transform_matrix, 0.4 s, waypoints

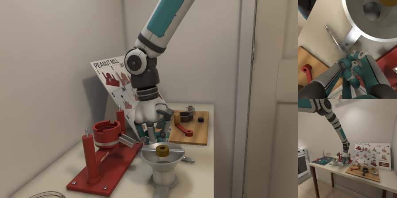R 561 -271 21, -14 10 -99, 82 -55 -17, 18, tips 0 30 94, 12 -2 143, -2 -7 128, 6 -12 112, -12 -2 142. Base. Camera 624 274 320, -7 -96 -27, -99 9 -6
matrix: 0.557 0.819 -0.138 0.561 0.831 -0.548 0.096 -0.271 0.003 -0.168 -0.986 0.021; gripper: 0.018; thumb: 0.000 0.030 0.094; index: 0.012 -0.002 0.143; middle: -0.002 -0.007 0.128; ring: 0.006 -0.012 0.112; little: -0.012 -0.002 0.142
base: 0.000 0.000 0.000

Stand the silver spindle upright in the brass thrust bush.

matrix: 0.370 0.914 -0.166 0.546 0.929 -0.365 0.065 -0.285 -0.001 -0.178 -0.984 0.018; gripper: 0.026; thumb: 0.000 0.028 0.100; index: 0.001 0.000 0.136; middle: -0.010 -0.013 0.117; ring: 0.012 -0.015 0.101; little: 0.000 -0.002 0.136
